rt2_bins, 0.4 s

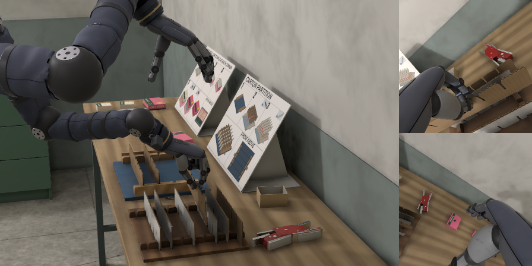R 558 -70 463, 0 0 -100, 100 0 0, 96, tips 15 -12 123, 21 106 124, 4 106 125, -13 107 122, -28 104 102. L 603 141 126, 17 3 -98, -97 -17 -18, 0, tips 15 -41 124, 24 -53 126, 6 -55 125, -10 -40 63, -21 -39 56. Base. Camera 509 -1454 789, 6 95 -31, 100 -7 -1

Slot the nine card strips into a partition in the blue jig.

0 128 128 128 128 128 128 0 128 128 128 128 128 128 128 128 128 128 128 128 128 128 128 117 190 141 128 128 128 255 128 128 128 127 129 128 128 128 128 128 128 126 128 128 127 128 128 128
